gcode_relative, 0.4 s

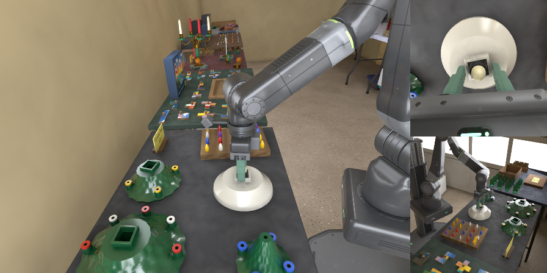R 452 165 72, 0 0 -100, 22 -98 0, 48. Base. Camera 300 649 478, 40 -77 -50, -90 -42 -9

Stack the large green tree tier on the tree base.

G91 G1 X0.6 Y1.4 Z18.2 A0.0 B0.0 C0.0 S64.8
